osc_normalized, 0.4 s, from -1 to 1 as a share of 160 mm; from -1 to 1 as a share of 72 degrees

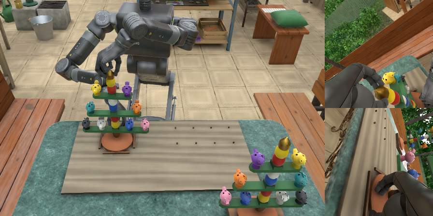R 510 -62 46, 49 -15 -86, 33 94 2, 40, tips 14 19 124, 23 74 125, 7 74 125, -10 40 66, -21 39 60. L 582 -33 383, 0 0 -100, -30 95 1, 24, tips 17 -27 124, 24 -67 125, 6 -66 125, -10 -42 56, -22 -41 51. Base. Camera 1520 297 999, -77 -10 -63, -14 99 2

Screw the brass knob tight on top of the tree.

[0.002, -0.002, -0.001, 0.000, 0.000, 0.000, 0.03, 0.000, 0.000, 0.000, 0.000, 0.000, 0.000, 0.000, 0.000, 0.000, 0.000, 0.000, 0.000, 0.000, 0.000, 0.000, 0.002, -0.006, 0.004, 0.001, 0.000, 0.159, 0.47, -0.004, 0.136, 0.042, 0.006, -0.066, 0.018, 0.001, -0.063, 0.020, 0.000, 0.005, 0.008, 0.000, 0.000, 0.000, 0.000, 0.000, 0.000]
